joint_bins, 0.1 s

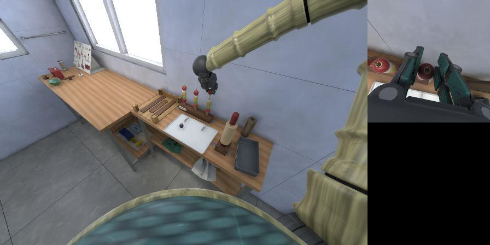R joints 143 24 30 113 85 62 -64, 779 -244 249, 47 -43 -77, -66 -75 1, 31. Torso joints 572. Head -6 46. Camera 131 -8 641, 69 -7 -72, -10 -99 0

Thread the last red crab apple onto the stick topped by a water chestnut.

126 127 127 129 125 127 132 58 128 128 128
